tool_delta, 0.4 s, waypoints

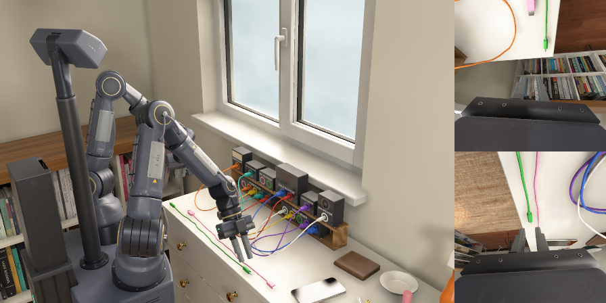R 22 873 1231, 28 84 -47, 85 0 53, 21. L -217 791 1674, -18 84 52, -94 0 -33, 18. Base. Camera 927, -2 39 92, 100 4 0

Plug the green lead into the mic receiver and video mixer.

R500500500499500499500 L531536537486501479500 B500500500
